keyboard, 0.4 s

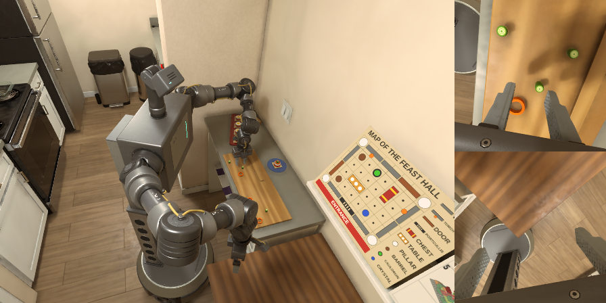R 85 956 448, 0 100 0, -19 0 -98, 110. L 134 1149 1114, 0 100 0, 96 0 28, 39. Base. Camera 1217, 3 69 72, 100 -4 0

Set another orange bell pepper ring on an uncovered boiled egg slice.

L> f9 s43
